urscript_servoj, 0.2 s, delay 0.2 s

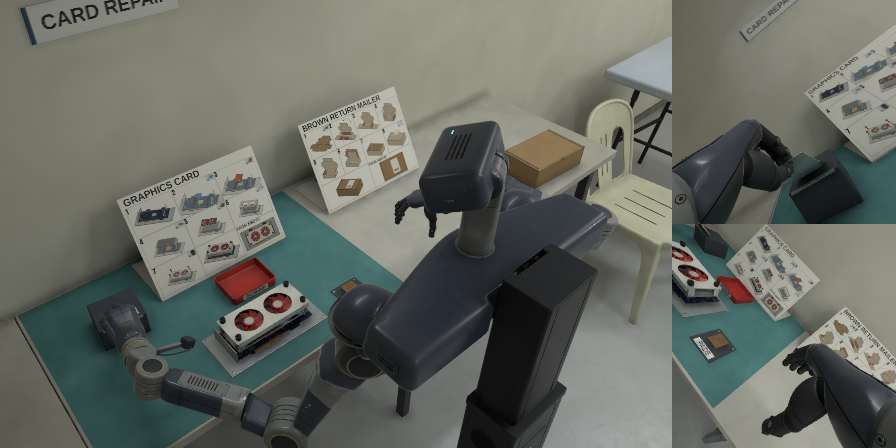R joints 95 74 -83 125 75 -62 9, 406 -282 969, 10 4 -99, 93 34 11, 84, tips 15 -3 125, 21 96 126, 4 96 125, -12 97 122, -28 97 106. L joints 49 33 -12 69 82 -46 -72, 636 457 941, 77 -9 -63, -63 7 -78, 0, tips 15 -41 123, 21 -52 125, 4 -53 125, -12 -50 121, -28 -50 109. Torso joints 548. Base. Camera -402 686 1988, 59 -50 -63, -65 -76 0
servoj([1.6559, 1.2974, -1.4467, 2.1826, 1.3028, -1.0787, 0.1559]) # right
rq_move(33) # right
set_thumb([0.015, -0.003, 0.125]) # right
set_index([0.021, 0.096, 0.126]) # right
set_middle([0.004, 0.096, 0.125]) # right
set_ring([-0.012, 0.097, 0.122]) # right
set_little([-0.028, 0.097, 0.106]) # right
servoj([0.8532, 0.5749, -0.2092, 1.2068, 1.4370, -0.7962, -1.2562]) # left
rq_move(255) # left
set_thumb([0.015, -0.041, 0.123]) # left
set_index([0.021, -0.052, 0.125]) # left
set_middle([0.004, -0.053, 0.125]) # left
set_ring([-0.012, -0.050, 0.121]) # left
set_little([-0.028, -0.050, 0.109]) # left
set_torso([0.548])
set_base([0.000, 0.000, 0.0000])

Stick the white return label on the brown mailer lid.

rq_move(34) # right
set_thumb([0.015, -0.002, 0.125]) # right
set_index([0.021, 0.096, 0.125]) # right
set_ring([-0.013, 0.097, 0.122]) # right
servoj([0.9520, 0.6528, -0.2850, 1.4448, 1.0861, -1.0138, -0.7751]) # left
set_thumb([0.016, -0.049, 0.120]) # left
set_index([0.020, -0.046, 0.123]) # left
set_middle([0.004, -0.050, 0.124]) # left
set_ring([-0.012, -0.049, 0.121]) # left
set_little([-0.028, -0.049, 0.109]) # left
set_base([0.000, 0.000, 0.0002])
